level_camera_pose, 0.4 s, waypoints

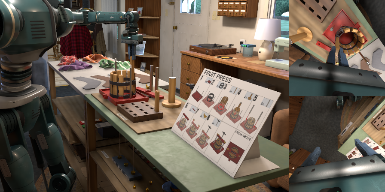R -192 -1 951, 0 100 0, 24 0 97, 110. L -62 269 1679, 0 100 1, -83 0 56, 11. Base. Camera 519, 0 28 96, 100 -1 0
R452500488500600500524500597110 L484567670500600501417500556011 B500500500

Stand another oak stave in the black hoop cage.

L484580670501600500417500556000
